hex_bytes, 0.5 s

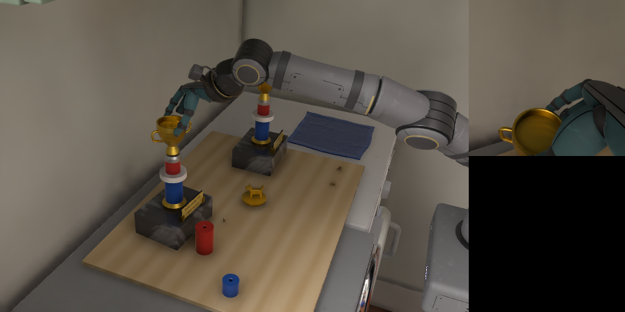R -105 436 845, -52 83 -21, -36 0 93, 41, tips 12 4 105, 13 79 106, 5 37 54. Base. Camera 702, 2 52 86, 100 -4 0

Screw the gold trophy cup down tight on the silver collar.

8527FA7498007BD79862B8007D28007FE7F98018017FB867800800800
